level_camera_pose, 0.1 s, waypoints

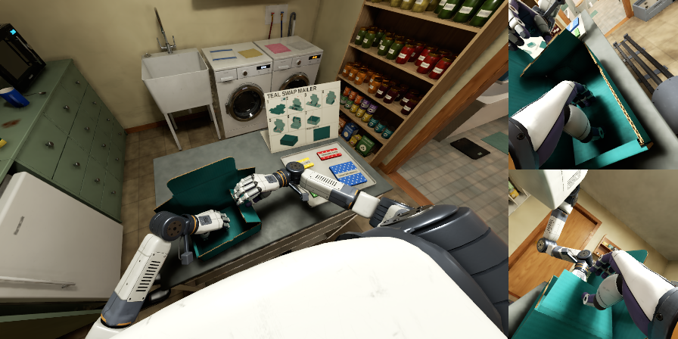R -34 532 263, -76 50 -41, -44 -86 -24, 47, tips 16 18 124, 21 79 125, 4 80 125, -13 80 122, -27 82 109. L -143 666 202, 0 100 0, -87 0 -49, 54, tips 15 -11 124, 21 -82 125, 4 -79 125, -12 -83 122, -28 -86 109. Base. Head -23 53. Camera 683, 0 79 61, 100 0 0
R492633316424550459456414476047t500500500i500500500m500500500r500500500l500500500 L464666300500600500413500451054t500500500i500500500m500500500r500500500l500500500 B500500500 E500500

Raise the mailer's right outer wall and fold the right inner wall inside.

R507632324424550458456413476050t499497500i499500500l499500500 L464669300500600502413501451038t501494500i500502500m500498501 E499500
